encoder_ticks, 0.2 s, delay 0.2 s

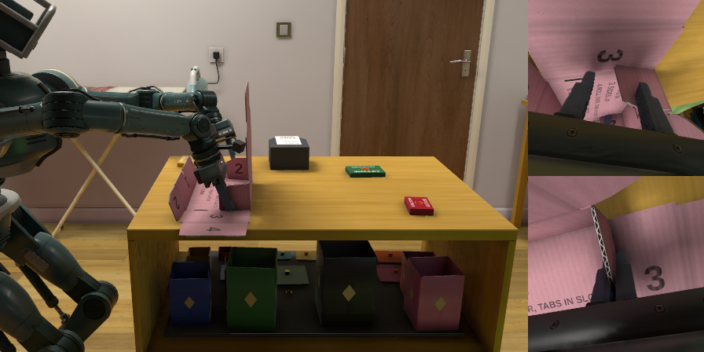R joints 103 21 -114 72 -88 61 -133, 632 -121 18, 37 3 -93, 7 -100 0, 2. L joints 78 46 -74 90 -91 62 -50, 578 148 44, 35 -48 -80, 93 6 37, 50. Torso joints 276. Base. Camera 830 -1386 483, -8 95 -29, 100 9 0
3225,2288,752,2862,1050,2743,540,2,2939,2566,1212,3076,1018,2757,1476,50,276,0,0,2048

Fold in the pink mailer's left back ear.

3204,2279,744,2845,1052,2740,534,0,2958,2457,1200,3008,1010,2780,1518,50,275,0,0,2048
